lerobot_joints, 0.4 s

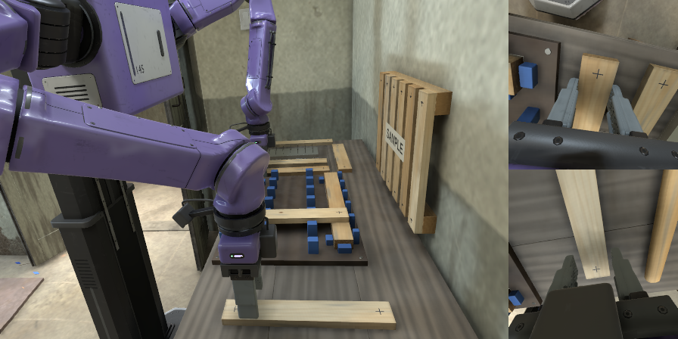R joints 65 79 82 118 -90 -76 64, 376 -336 841, 0 0 -100, 4 -100 0, 47. L joints 117 16 9 127 49 21 -67, 318 228 816, 1 0 -100, -3 100 0, 39. Torso joints 831. Base. Camera 476 -708 1193, -18 91 -36, 98 16 -10
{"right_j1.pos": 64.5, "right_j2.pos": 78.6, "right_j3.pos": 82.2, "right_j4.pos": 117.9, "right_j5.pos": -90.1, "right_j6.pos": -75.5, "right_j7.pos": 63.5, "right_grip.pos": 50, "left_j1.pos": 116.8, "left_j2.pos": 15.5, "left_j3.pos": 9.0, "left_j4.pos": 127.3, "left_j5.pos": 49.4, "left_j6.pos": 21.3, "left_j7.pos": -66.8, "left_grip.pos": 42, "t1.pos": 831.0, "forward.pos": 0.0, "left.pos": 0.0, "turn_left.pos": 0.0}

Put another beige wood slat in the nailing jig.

{"right_j1.pos": 64.4, "right_j2.pos": 78.6, "right_j3.pos": 82.2, "right_j4.pos": 117.7, "right_j5.pos": -90.2, "right_j6.pos": -75.3, "right_j7.pos": 63.3, "right_grip.pos": 50, "left_j1.pos": 127.7, "left_j2.pos": 18.2, "left_j3.pos": 13.8, "left_j4.pos": 134.2, "left_j5.pos": 69.5, "left_j6.pos": 26.3, "left_j7.pos": -85.7, "left_grip.pos": 1, "t1.pos": 831.6, "forward.pos": 0.0, "left.pos": 0.0, "turn_left.pos": 0.0}
